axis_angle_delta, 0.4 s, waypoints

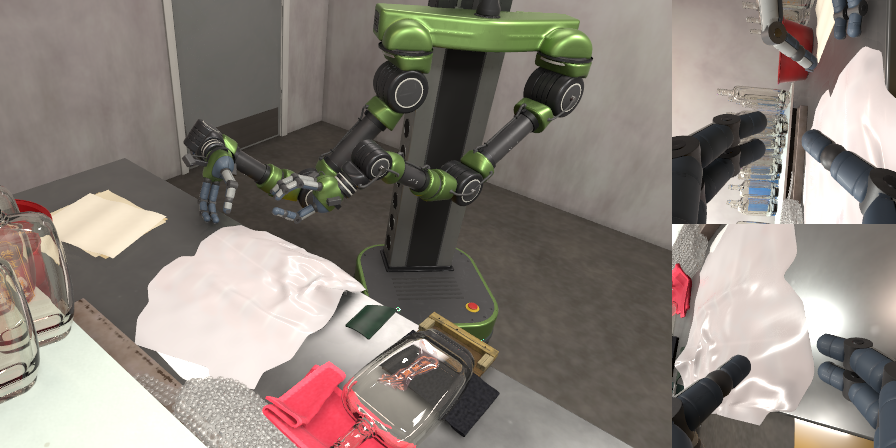R 393 -686 803, 81 5 -59, -45 -59 -67, 49, tips 0 -34 145, 12 33 147, -12 33 147. L 426 -551 849, 32 -95 0, 0 0 -100, 26, tips 0 22 146, 12 -21 147, -12 -21 147. Camera 1350 -570 1403, -83 13 -55, 11 99 7

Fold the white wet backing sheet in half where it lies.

right position: 0.0 0.0 0.0; gripper: 4.9; thumb: 0.0 0.0 0.1; index: 0.0 0.0 0.0; middle: 0.0 0.0 0.0
left position: -1.9 2.0 -5.7; gripper: 2.7; thumb: 0.0 0.0 0.0; index: 0.0 0.0 0.0; middle: 0.0 0.0 0.0
